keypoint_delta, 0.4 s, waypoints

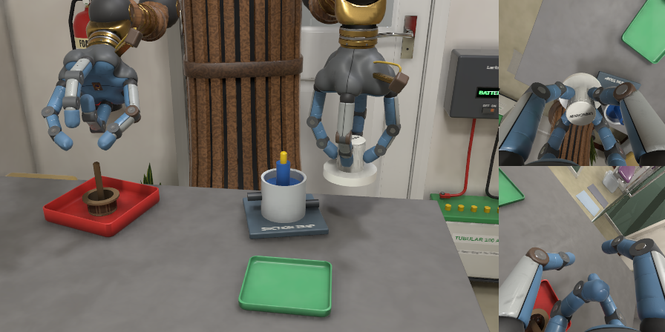R -263 279 749, -2 59 -81, -100 0 2, 39, tips 0 -30 179, 59 0 179, 0 29 178, 26 0 114. L 170 328 808, 0 100 -1, -37 -1 -93, 38, tips 0 28 179, 30 -1 178, -1 -30 179, -28 0 178. Camera 470, -1 40 92, 100 1 0

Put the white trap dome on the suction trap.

R500500500495500500504500500t500500500i500500500m500500500r500500500 L406447540499501517498500485t500469481i457501471m501546469r541500471
